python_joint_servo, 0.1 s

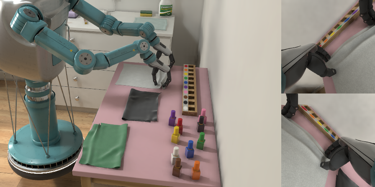R joints 69 9 -50 65 21 -71 40, 693 -90 775, 1 0 -100, 100 1 1, 27, tips 15 21 125, 21 67 125, 4 59 125. L joints 66 9 -45 67 18 -72 38, 692 105 776, 1 0 -100, -100 0 -1, 40, tips 15 -19 125, 21 -77 125, 4 -73 126. Torso joints 199. Base. Camera 761 -1538 1560, -10 86 -51, 99 13 3
right.servo_j([1.198, 0.155, -0.878, 1.126, 0.363, -1.234, 0.706])
right.gripper.move(0.027)
right.move_thumb(0.015, 0.021, 0.125)
right.move_index(0.021, 0.067, 0.125)
right.move_middle(0.004, 0.059, 0.125)
left.servo_j([1.152, 0.161, -0.790, 1.162, 0.316, -1.261, 0.659])
left.gripper.move(0.040)
left.move_thumb(0.015, -0.019, 0.125)
left.move_index(0.021, -0.077, 0.125)
left.move_middle(0.004, -0.073, 0.126)
torso.move(0.199)
base.move(0.000, 0.000, 0.000)

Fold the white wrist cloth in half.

right.servo_j([1.196, 0.154, -0.879, 1.118, 0.360, -1.226, 0.706])
right.gripper.move(0.023)
right.move_thumb(0.015, 0.023, 0.124)
right.move_middle(0.004, 0.054, 0.125)
left.servo_j([1.151, 0.159, -0.791, 1.150, 0.317, -1.255, 0.657])
left.gripper.move(0.024)
left.move_thumb(0.016, -0.035, 0.121)
left.move_index(0.021, -0.068, 0.124)
left.move_middle(0.004, -0.067, 0.124)
